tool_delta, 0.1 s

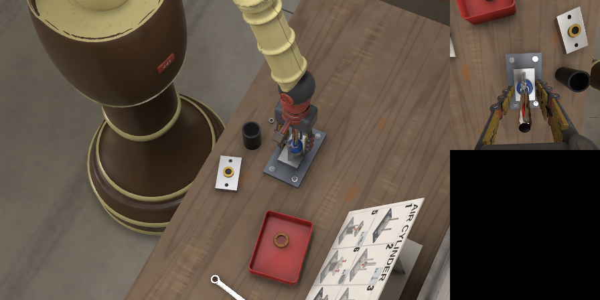R 46 1699 829, 0 100 0, -88 0 48, 52. Camera 1767, -7 90 43, 100 8 0

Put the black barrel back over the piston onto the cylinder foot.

R500500474500500500500
